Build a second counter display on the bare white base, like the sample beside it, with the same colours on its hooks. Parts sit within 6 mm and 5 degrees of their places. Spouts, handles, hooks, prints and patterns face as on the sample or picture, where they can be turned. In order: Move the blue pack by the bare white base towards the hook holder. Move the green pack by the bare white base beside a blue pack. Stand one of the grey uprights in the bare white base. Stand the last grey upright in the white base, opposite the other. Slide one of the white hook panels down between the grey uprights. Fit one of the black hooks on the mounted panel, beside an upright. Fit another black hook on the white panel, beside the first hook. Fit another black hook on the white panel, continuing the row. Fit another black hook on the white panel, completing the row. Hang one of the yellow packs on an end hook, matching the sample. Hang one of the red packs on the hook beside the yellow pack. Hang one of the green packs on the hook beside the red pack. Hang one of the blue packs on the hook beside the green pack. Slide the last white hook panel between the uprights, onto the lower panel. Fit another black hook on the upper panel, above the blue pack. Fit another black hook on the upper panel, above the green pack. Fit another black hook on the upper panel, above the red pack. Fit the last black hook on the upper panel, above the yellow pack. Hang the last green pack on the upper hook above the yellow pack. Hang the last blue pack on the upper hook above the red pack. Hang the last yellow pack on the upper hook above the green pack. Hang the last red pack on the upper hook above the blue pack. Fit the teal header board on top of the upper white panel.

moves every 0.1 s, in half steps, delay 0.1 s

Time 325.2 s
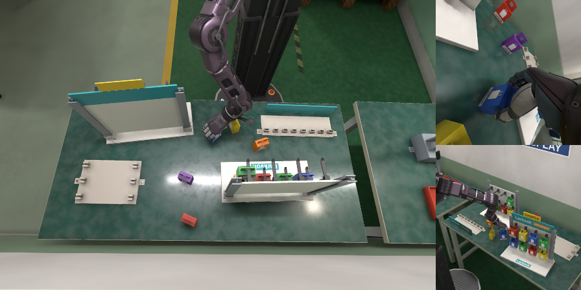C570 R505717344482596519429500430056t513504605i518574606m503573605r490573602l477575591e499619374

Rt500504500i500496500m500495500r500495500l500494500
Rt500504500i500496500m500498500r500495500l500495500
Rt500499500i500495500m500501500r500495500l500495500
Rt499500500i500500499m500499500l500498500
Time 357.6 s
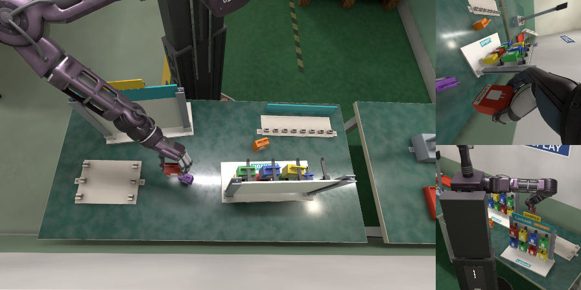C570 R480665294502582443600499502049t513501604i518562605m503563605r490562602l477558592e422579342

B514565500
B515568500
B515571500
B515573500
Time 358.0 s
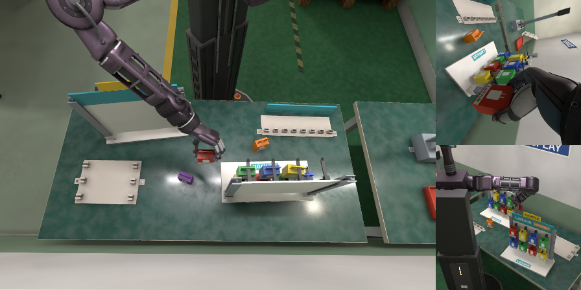C570 R506665305502582443600499502049t513501604i518562605m503563605r490562602l477558592e448579354

B515572500
B516573500
B516573500
B515571500
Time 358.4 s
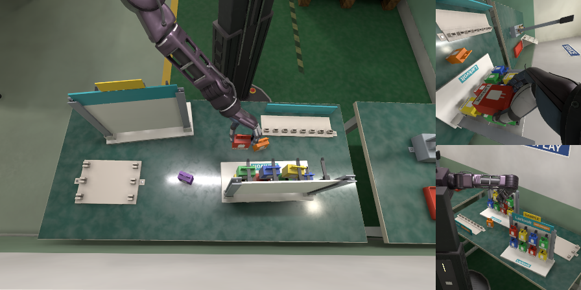C570 R535665318502582443600499502049t513501604i518562605m503563605r490562602l477558592e476579367

B514568501
B514566500
B513560500
B512556500
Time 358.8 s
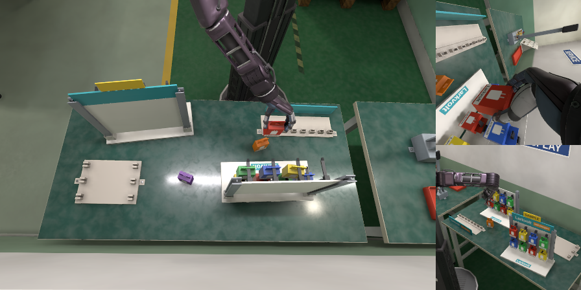C570 R562665330501582443600500502049t513501604i518562605m503563605r490562602l477558592e502579378

B511553500
B510546500
Rt500508501m500498500r500499500 B508540500
B507533500
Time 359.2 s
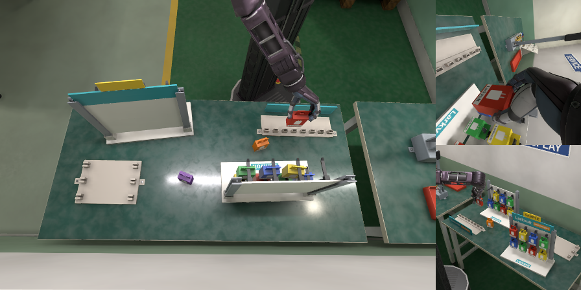C570 R581665339501582443600500502049t513501604i518562605m503563605r490562602l477558592e520579386

B505526500
B504519500
B502511500
hold
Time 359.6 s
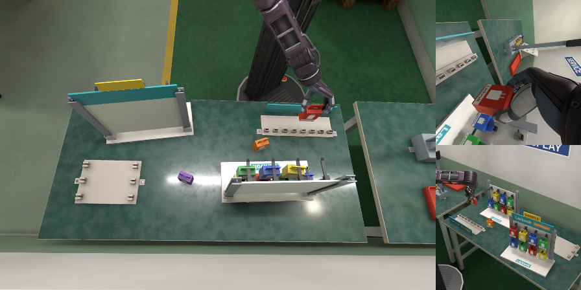C570 R590665343501582443600500502049t513500605i518562605m503563605r490562602l477558592e528580390

hold
hold
hold
hold
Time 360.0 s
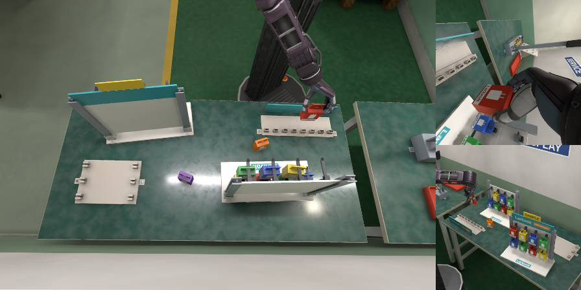C570 R590665343502582443600499502049t513500605i518562605m503563605r490562602l477558592e528579390

hold
hold
hold
hold
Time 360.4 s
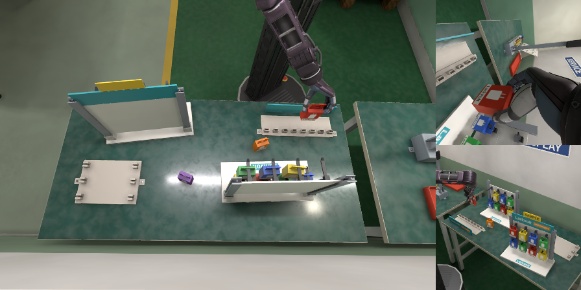C570 R590665343502582443600500502049t513500605i518562605m503563605r490562602l477558592e528579390

hold
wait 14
R497510482501500504500
R492520463504498507500
R491526449504498509500e521514470
